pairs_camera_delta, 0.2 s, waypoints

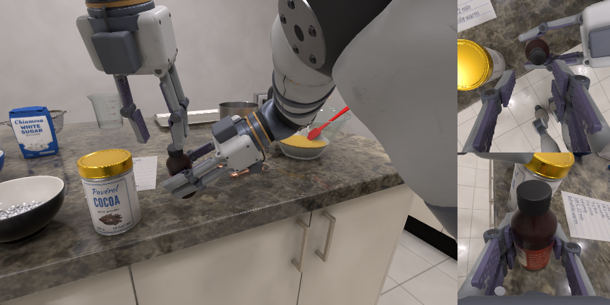R -91 42 408, -86 48 16, -21 -62 75, 38. L -98 -32 327, 6 76 65, 99 1 -11, 46. Camera 274, 0 -93 -37

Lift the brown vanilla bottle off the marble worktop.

R: position x=-9 y=+1 z=-6 rotation rx=+0.9 ry=-1.2 rz=-0.6 grip=-16 | L: position x=+0 y=-2 z=+10 rotation rx=+0.8 ry=-0.1 rz=+0.1
